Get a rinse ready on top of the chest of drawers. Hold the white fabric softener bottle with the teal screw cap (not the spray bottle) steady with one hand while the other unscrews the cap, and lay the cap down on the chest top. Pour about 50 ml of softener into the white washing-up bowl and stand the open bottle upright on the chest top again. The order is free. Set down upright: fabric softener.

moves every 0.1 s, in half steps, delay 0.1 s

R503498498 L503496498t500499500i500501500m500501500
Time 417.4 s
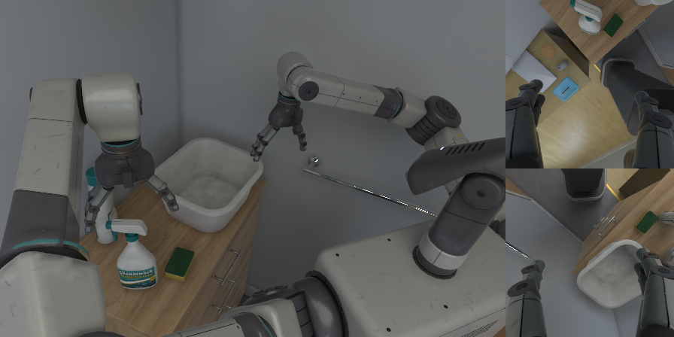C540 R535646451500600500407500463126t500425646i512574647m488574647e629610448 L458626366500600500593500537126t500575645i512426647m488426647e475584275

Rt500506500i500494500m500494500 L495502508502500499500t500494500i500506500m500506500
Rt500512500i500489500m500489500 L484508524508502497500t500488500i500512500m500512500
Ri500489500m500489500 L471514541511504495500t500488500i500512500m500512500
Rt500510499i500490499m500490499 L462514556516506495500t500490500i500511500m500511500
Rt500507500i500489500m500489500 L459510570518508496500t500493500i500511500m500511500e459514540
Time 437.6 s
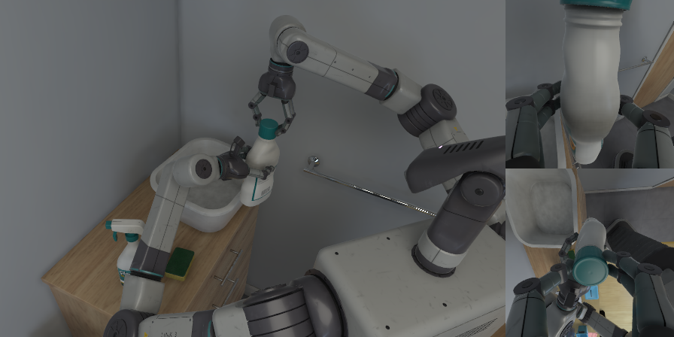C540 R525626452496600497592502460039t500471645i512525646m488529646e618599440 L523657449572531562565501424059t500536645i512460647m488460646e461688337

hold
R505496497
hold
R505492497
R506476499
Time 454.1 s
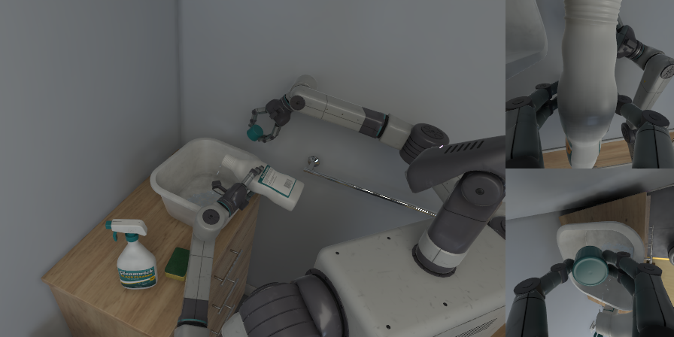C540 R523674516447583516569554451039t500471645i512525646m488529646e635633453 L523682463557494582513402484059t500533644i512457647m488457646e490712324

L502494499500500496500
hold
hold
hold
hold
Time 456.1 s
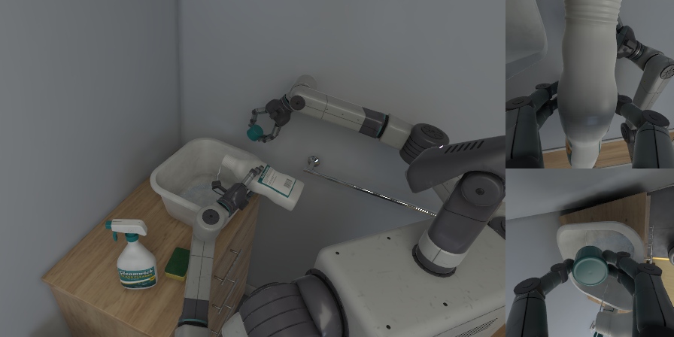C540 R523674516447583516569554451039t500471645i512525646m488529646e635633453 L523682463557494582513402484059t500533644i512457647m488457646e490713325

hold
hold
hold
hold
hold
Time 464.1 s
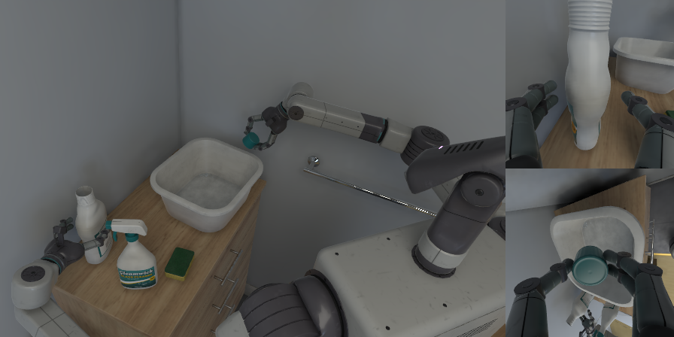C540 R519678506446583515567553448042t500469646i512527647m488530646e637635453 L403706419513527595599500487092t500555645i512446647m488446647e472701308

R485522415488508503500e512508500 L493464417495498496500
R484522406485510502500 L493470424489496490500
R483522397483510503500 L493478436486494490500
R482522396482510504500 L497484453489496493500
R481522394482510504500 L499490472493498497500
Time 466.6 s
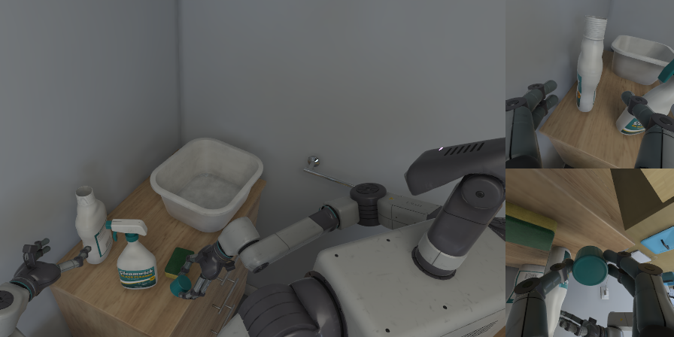C540 R476726391439578484531505405042t500469646i512527647m488530646e603673431 L400698396511535593599493491092t500555645i512446647m488446647e472695292

R481546493
R479532492
R476520491
R481512493
R490510495
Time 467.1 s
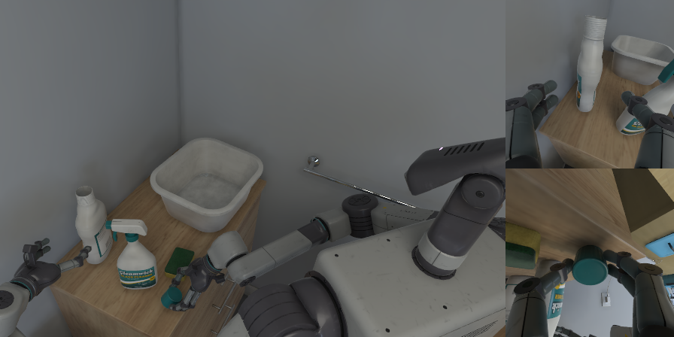C540 R469736389439578483531504405042t500469646i512527646m488530647e597677424 L400698396511535593599493491092t500555645i512446647m488446647e472695292

R496506498
hold
hold
R503500501
Rt500504499i500499500m500496499
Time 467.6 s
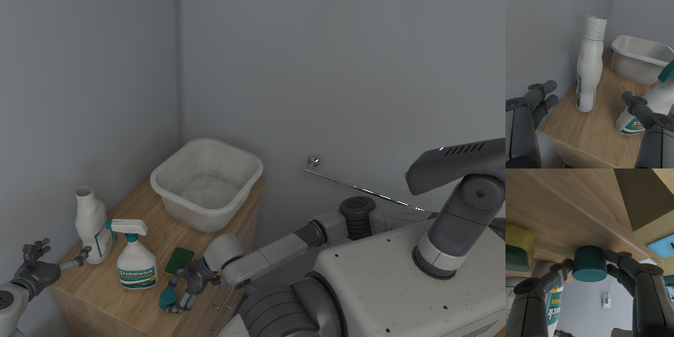C540 R467738388439578483531504405042t500469646i512527646m488529647e595677422 L400698396511535593599493491092t500555645i512446647m488446647e472695292

Rt500501500m500499500
Rt500499500i500501500m500501500
Rt500499500m500501500
Rt500498500i500502500m500502500
Rt500497500i500503500m500502500
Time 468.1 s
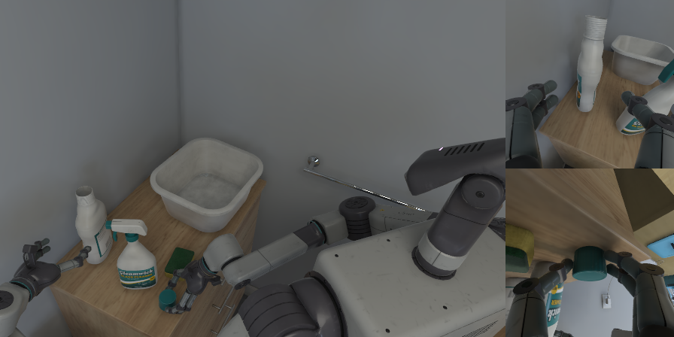C540 R467738388439578483531504405045t500468646i512528646m488531647e595678422 L400698396511535593599493491092t500555645i512446647m488446647e472695292

Rt500494500i500508500m500505500
Rt500493500i500513501m500508500
Ri500513501
Ri500510500
Ri500507500
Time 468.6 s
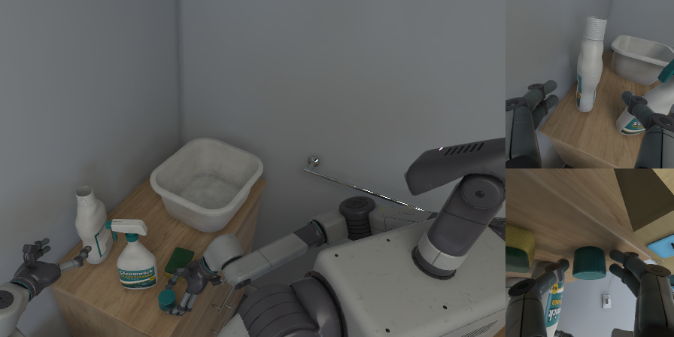C540 R467738388439578483531504405060t500461646i512538647m488538647e595678422 L400698396511535593599493491092t500555645i512446647m488446647e472695292

hold
R503496498
R509486499i500502500
R515472502i500501500
R524456504i500497500
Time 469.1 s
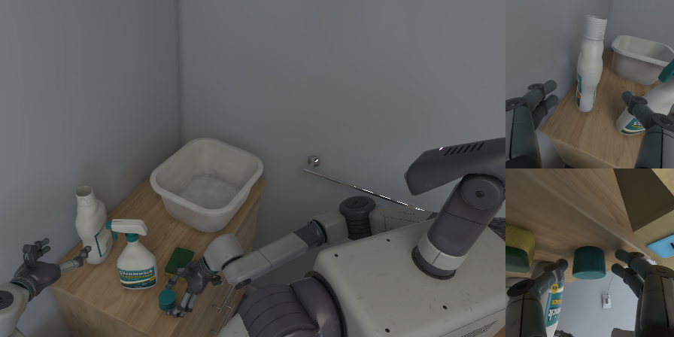C540 R468738388439578483531503405065t500460646i512544647m488539647e596677423 L400698396511535593599493491092t500555645i512446647m488446647e472695292

R530448507i500496500
R534438509502500503500
R535432514506498506500
R531434516509496511500
R526436519513496513500i500499500
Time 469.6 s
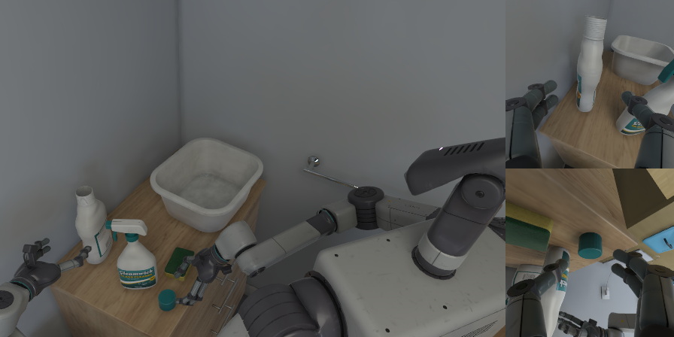C540 R475724391438577485531506405063t500460646i512541647m488539647e603674431 L400698396511535593599493491092t500555645i512446647m488446647e472695292

R522448517509496511500
R517458513507498507500
R511476507
R506490501
hold
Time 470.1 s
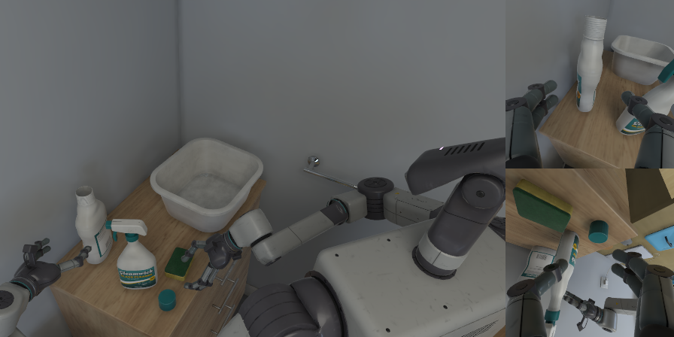C540 R479713395432573489532516407063t500460646i512540647m488539647e609670436 L400698396511535593599493491092t500555645i512446647m488446647e472695292

hold
hold
hold
hold
R503498501
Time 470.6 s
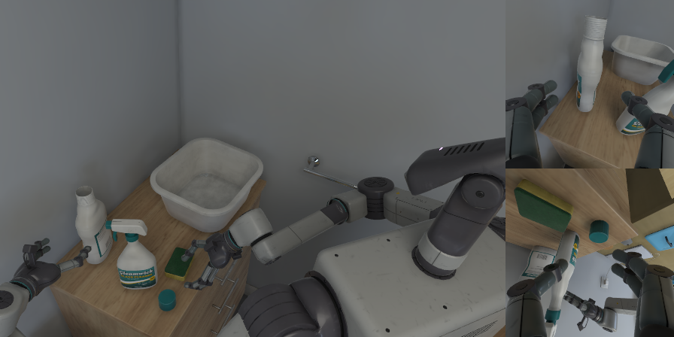C540 R479713395432573489532516407063t500460646i512540647m488539647e609670437 L400698396511535593599493491092t500555645i512446647m488446647e472695292

hold
hold
hold
hold
hold
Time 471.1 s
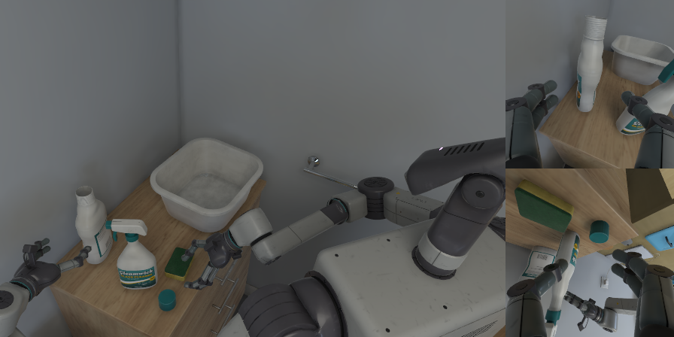C540 R479713395432573489532515407063t500460646i512540647m488539647e609670437 L400698396511535593599493491092t500555645i512446647m488446647e472695292

hold
hold
hold
hold
hold
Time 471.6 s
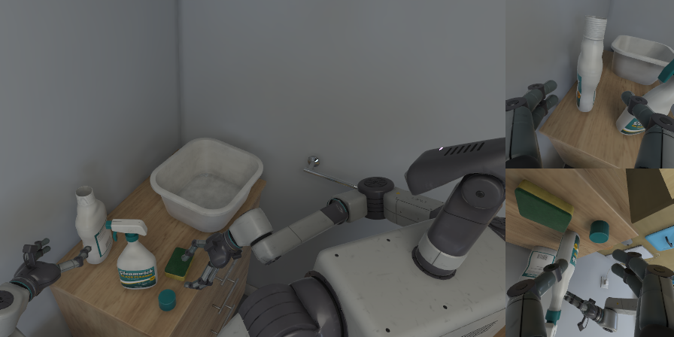C540 R479713395432573489532515407063t500460646i512540647m488539647e609670437 L400698396511535593599493491092t500555645i512446647m488446647e472695292

hold
hold
hold
hold
hold
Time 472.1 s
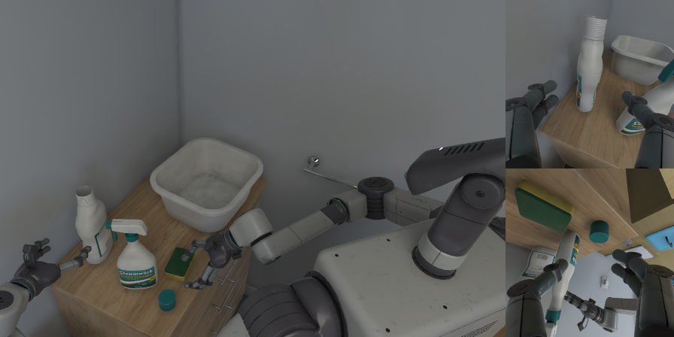C540 R479713395432573489532515407063t500460646i512540647m488539647e609670437 L400698396511535593599493491092t500555645i512446647m488446647e472695292

done
